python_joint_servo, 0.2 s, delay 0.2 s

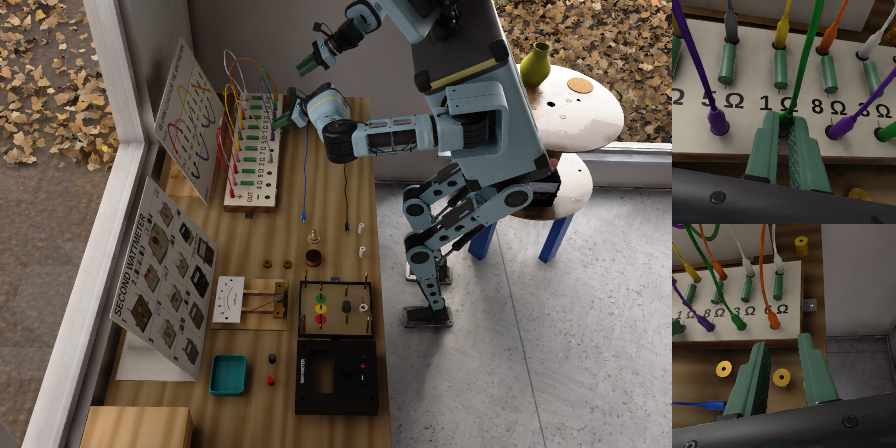R joints 105 72 -91 134 -153 55 70, 523 -267 131, 77 17 -61, 21 -98 0, 24. L joints 108 4 -103 90 -156 73 95, 594 -74 57, 78 -12 -62, -15 -99 1, 10. Torso joints 371. Base. Camera 458 1596 1420, -3 -67 -74, -100 0 4
right.servo_j([1.828, 1.251, -1.590, 2.332, -2.663, 0.956, 1.228])
right.gripper.move(0.024)
left.servo_j([1.881, 0.073, -1.804, 1.566, -2.720, 1.276, 1.661])
left.gripper.move(0.010)
torso.move(0.371)
base.move(0.000, 0.000, 0.000)

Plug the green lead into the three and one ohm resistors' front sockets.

right.servo_j([1.829, 1.248, -1.591, 2.324, -2.658, 0.951, 1.224])
left.servo_j([1.851, 0.063, -1.818, 1.525, -2.734, 1.246, 1.663])
left.gripper.move(0.000)
